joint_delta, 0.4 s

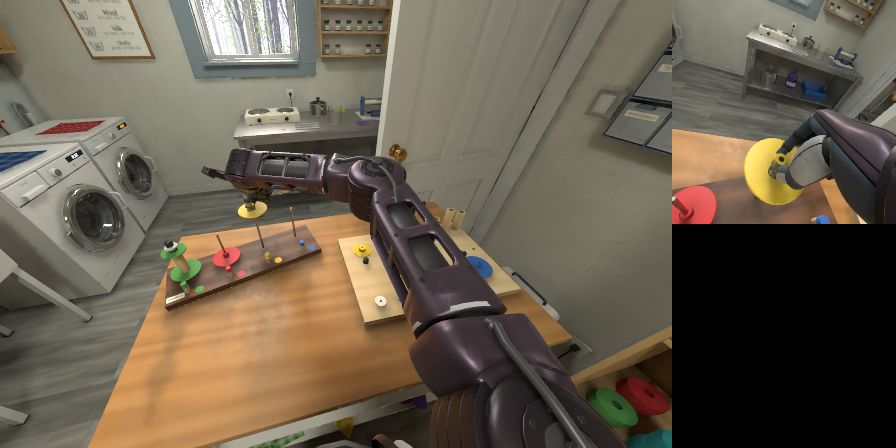R joints 98 26 -98 70 60 -69 100, 689 -123 192, 23 26 -94, 75 -66 0, 4, tips 13 28 104, 13 51 105, 5 38 53, -9 36 47, -18 35 43. Torso joints 638. Base. Head -32 39. Camera 124 -47 550, 65 -41 -64, -53 -85 0

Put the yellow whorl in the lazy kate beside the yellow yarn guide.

R492500499501493505506496t503514495i502486495m500499501r500500500l500500500 B500500500 E500500
